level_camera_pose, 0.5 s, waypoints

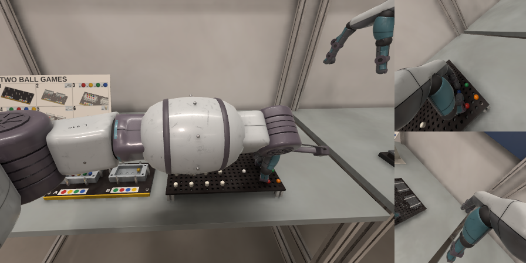R 455 106 564, 0 100 0, -39 0 92, 119, tips 21 -14 152, 30 130 154, 6 130 155. L 203 411 432, 2 100 2, -20 2 -98, 4, tips 24 -40 133, 27 -76 135, 9 -54 93. Base. Head -23 31. Camera 1244, 0 52 86, 100 0 0
R614526391500600500461500592119t500500500i500500500m500500500 L551603358502600502480502402004t500500500i500500500m500500500 B500500500 E500500

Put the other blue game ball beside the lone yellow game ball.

L551603358501600502480502402000t500493500i501507500m500500499
